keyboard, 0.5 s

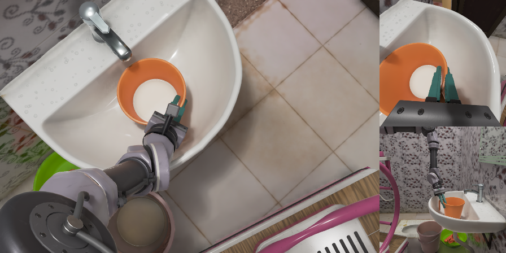R -21 873 185, 23 71 67, 89 13 -44, 7. Camera 1547, 0 99 14, 100 0 0

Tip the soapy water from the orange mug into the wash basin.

> d6 r23 s8 x7
